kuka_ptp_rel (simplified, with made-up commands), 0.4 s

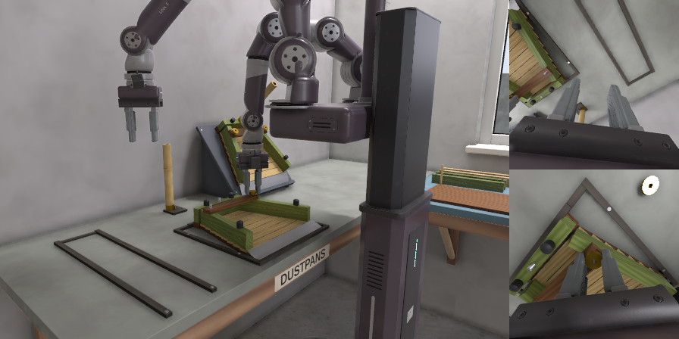R joints -51 51 23 99 2 7 -96, 282 86 91, 0 0 -100, -58 -82 0, 25. L joints 42 2 53 82 1 42 -88, 332 435 289, 1 -1 -100, 71 70 0, 43. Torso joints 826. Base. Camera -456 922 388, 64 -74 -20, -75 -66 0

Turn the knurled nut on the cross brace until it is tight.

R: PTP_REL {A1 -0.10, A2 -0.23, A3 0.39, A4 -0.12, A5 0.49, A6 -0.29, A7 46.79}
R: GRIP(16.8)
L: PTP_REL {A1 0.06, A2 -0.05, A3 0.02, A4 0.04, A5 0.03, A6 -0.02, A7 -0.08}
